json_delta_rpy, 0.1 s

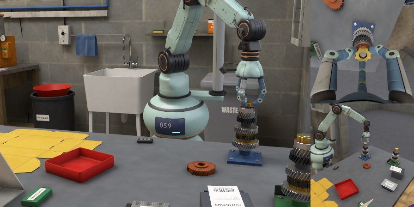R 397 350 215, 0 0 -100, -92 40 0, 33, tips 0 -23 145, 23 13 145, -21 12 145. Base. Camera 1669 333 487, -95 -24 -22, -24 97 -1

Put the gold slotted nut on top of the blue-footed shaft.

{"arm": {"position": {"x": -0.6, "y": -0.4, "z": -0.1}, "rotation": {"roll": 0.0, "pitch": 0.0, "yaw": -11.3}, "grip": 0.13}}
